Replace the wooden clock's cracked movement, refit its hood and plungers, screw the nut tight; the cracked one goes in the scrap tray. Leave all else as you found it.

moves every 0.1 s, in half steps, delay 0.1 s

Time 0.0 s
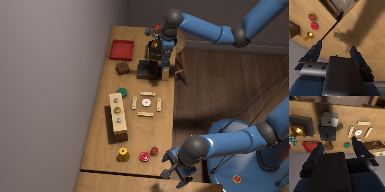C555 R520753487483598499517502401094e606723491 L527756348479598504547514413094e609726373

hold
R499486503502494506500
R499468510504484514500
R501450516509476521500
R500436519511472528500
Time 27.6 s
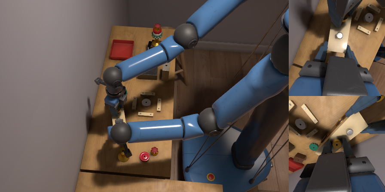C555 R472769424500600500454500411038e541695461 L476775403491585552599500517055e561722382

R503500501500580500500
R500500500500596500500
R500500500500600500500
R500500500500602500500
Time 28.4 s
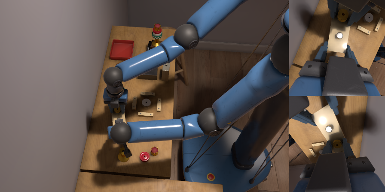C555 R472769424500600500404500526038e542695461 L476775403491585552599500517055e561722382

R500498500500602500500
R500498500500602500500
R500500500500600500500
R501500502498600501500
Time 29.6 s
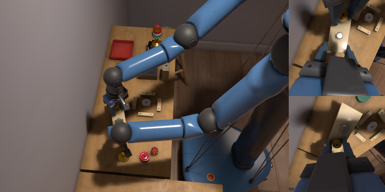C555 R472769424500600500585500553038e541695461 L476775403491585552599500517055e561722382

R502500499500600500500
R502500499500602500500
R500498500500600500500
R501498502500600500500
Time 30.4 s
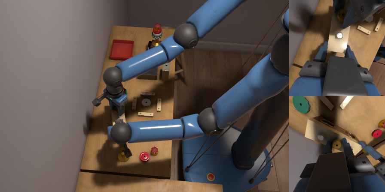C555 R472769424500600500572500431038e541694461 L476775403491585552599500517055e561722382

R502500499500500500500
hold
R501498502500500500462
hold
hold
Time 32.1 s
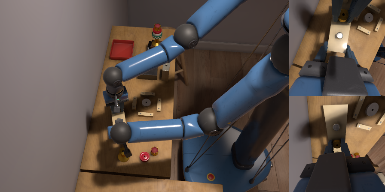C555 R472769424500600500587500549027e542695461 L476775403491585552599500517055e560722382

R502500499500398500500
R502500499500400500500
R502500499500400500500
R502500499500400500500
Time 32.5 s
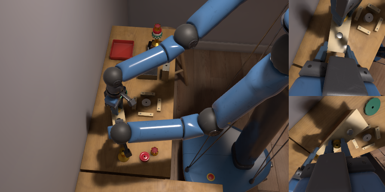C555 R472769424500600500527500596027e542695461 L476775403491585552599500517055e561722382

R502500499500398500500
R502500499500398500500
R502500499500400500500
R503500501500400500500
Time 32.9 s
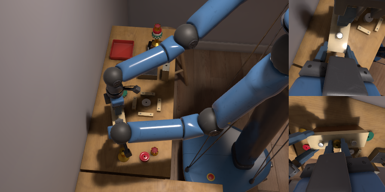C555 R472769424500600500452500588027e542695461 L476775403491585552599500517055e561722382

R503500501500400500500
R501500502500400500500
R500500500500400500500
R500500500500400500500
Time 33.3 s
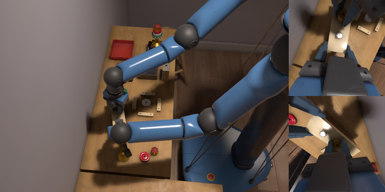C555 R472769424500600500402500521027e542695461 L476775403491585552599500517055e561722382

R501500502500398500500
R501500502500398500500
R500500500500400500500
R500500500500400500500
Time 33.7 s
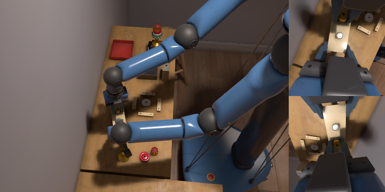C555 R472769424500600500411500455027e542695461 L476775403491585552599500517055e561722382

R500500500500400500500
R500498500500406500500
R500496500500442500500
R500492500500480500500
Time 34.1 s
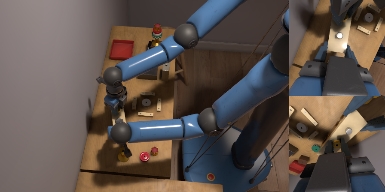C555 R472769424500600500455500411027e541695461 L476775403491585552599500517055e561722382

R500490500
R500492500
R500494500
hold
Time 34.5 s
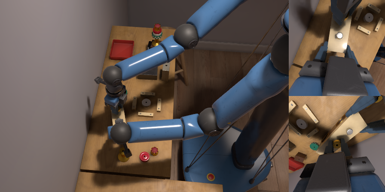C555 R472767424501600500456500410027e542695461 L476775403491585552599500517055e561722382

hold
hold
R501478509499508503500 L501498502502500499515
R500462522499516506500
R498468552495528510500
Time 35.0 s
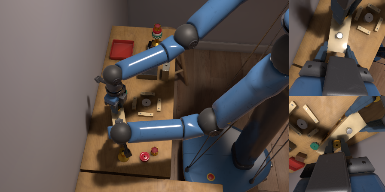C555 R472764425499600500452499412027e544699463 L476775403491585552599500517055e560722382

R497482579493540514500
R496494596489548517500
R494500600488550518500 L501500502
R494504600488550515500 L498500511497500499500
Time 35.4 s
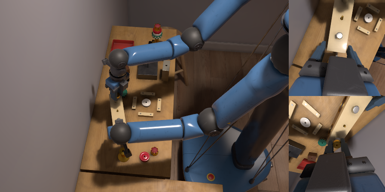C555 R471761445485599494425485435027e554713476 L476775404491585553599500517070e560722382

R495508599489550509500 L496500524496500501500
R496512600490548499500 L494498535494500499500
R501518600492548491500 L493498540493500500500
R501534593497550485500 L492498546493500500500
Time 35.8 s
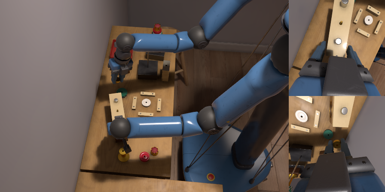C555 R470763465481598493409479464027e559718486 L475775409492586550599500517070e559721385

R503552582500548481500 L493498548492500498500
R504560557501542480500 L491498544492500498500
R506564534502536482500 L491498542494500499500
R505562518505526485500 L494498535494500499500
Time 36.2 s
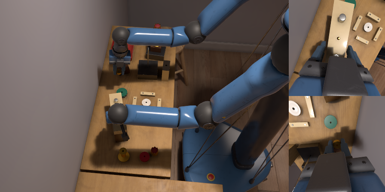C555 R471775480493600497400493498027e554715490 L473775420492589544599500517070e557720390

R504560509503514491500 L494498528
R502554503502506496500 L498498516
R501548502
R500538500500500500500
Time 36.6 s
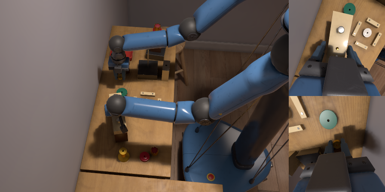C555 R471788482500600500400500508027e549711490 L472774424493590542599500517070e556719392

R500530500
R499522498 L500500500
R502516499
R500510500
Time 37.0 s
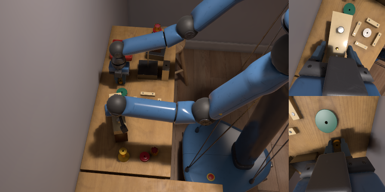C555 R471795482500600500400500508027e546709489 L472775424493590542599500517070e556719392

R500506500
hold
hold
R500500500500500500540 L500500500498500501460
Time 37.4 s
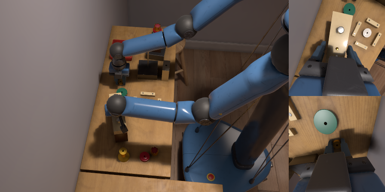C555 R471796482500600500400500508027e546708489 L472774425493590542599500517070e556719392

R500500500500500500540 L500500500498500501460
R500500500500500500540 L503500501500500500460
R502500499500500500540 L500498500500500500460
R502500499500500500540 L500498500500500500460
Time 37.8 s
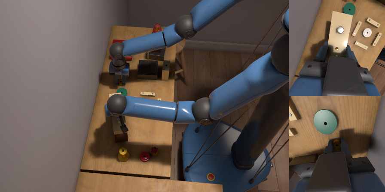C555 R471796482500600500400500508037e546708489 L472775425492591542599500517056e556719392

R500500500500500500539 L500500500500500500490
L500500500500500500490
L500498500500500500490
hold
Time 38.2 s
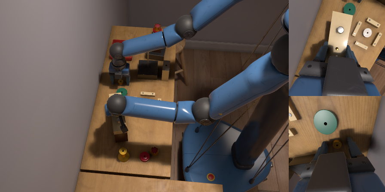C555 R471796482500600500400500508076e545708489 L472775425492590542599500517056e556719392

hold
R500486500 L502494499
R500464500 L502482499
R503440498 L500470500
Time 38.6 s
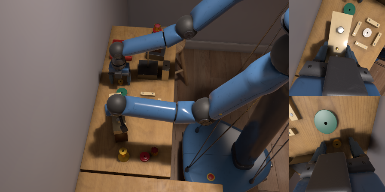C555 R471793482500600500400500508076e547710489 L472773424492590542599500517056e556719392

R507422496 L501462502
R512422490499506503500 L502452499
R518434481499520506500 L501440497
R525450469495538510500 L496434486
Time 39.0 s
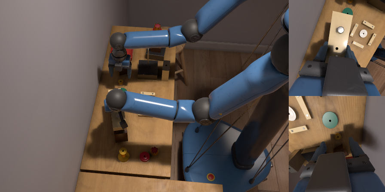C555 R474775479496600499402496519076e555715489 L472761424492591542599501517056e555719392

R530460459490558518500 L490434463
R529464450488572522500 L483452442502498499500
R522462442484578523500 L481486427500494500500
R508460440478578524500 L482506421500480500500
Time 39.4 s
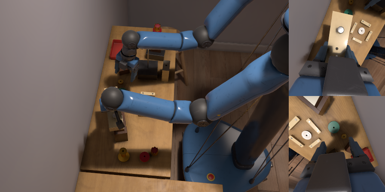C555 R479768470480598496423487562076e568723487 L469754413492590542598500519056e552717388

R492458441474576522500 L486506423500460500500
R484462446473570520500 L493496421500442500500
R482472454475556516500 L502486412500430500500
R487486466479542511500 L508476411500428500500
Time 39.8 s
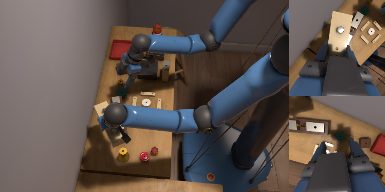C555 R476760458462592493466493594076e573725485 L467753394476590535582500557056e558721382

R490500478484532508500 L513472417500432500500
R495510489490520507500 L513476429500442500500
R498514497 L512484445500456500500
R499510498 L509490458500466500500
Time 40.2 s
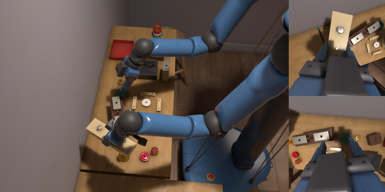C555 R475761454457590492482500598076e575725484 L470748378463590522549499587056e565724380

R500504500 L505494468499474498500
L505500478499480498500
R501500502 L505504485498486501500
L503508491498492501500
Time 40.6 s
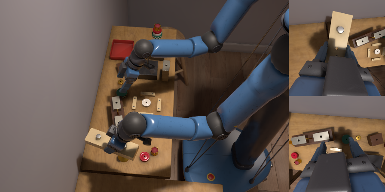C555 R475762454457590492482500598076e575725484 L471748373460590515534500594056e567724380

R500500500 L503508498500496500500
L501504502
hold
hold
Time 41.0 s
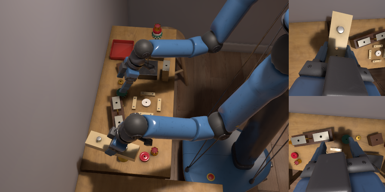C555 R475762454457590492482500598076e575725484 L471750372460590514532500595056e568725380

L500498500
hold
R501498487
R501494466
R502492444498502501500
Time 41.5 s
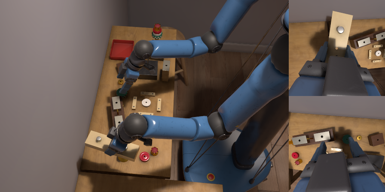C555 R475762451457590492482500598076e574725483 L471750372460590514532500595056e568725380

R501492425
R502490412499500503500
R504488407
R504490404499500503500
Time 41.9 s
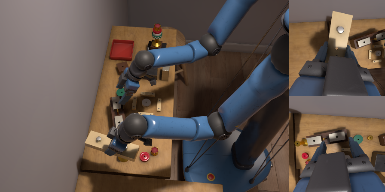C555 R475760430455589492483500598076e570722475 L471750372460590514532500595056e568725380

R502492405
R502506415
R503528431499500503500
R502544456
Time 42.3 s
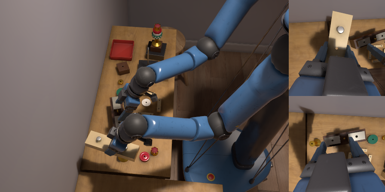C555 R476763412454588492483499599076e567717466 L471750372460590514532500595056e568725380

R501546483
R502540499
R502532503
R501526502
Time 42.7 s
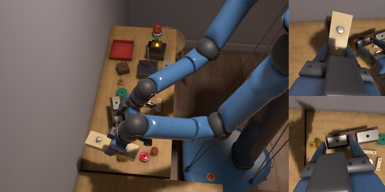C555 R476772411453588492483500599076e566716465 L471750372460590514532500595056e568725380

R500520500
R500512500
R501508502
R501504502
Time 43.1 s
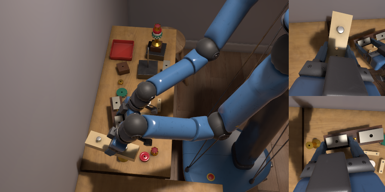C555 R476775411453588492483500599076e566716465 L471750372460590514532500595056e568725380

hold
R500500500
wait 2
R502498499500500500460
R500498500500500500460
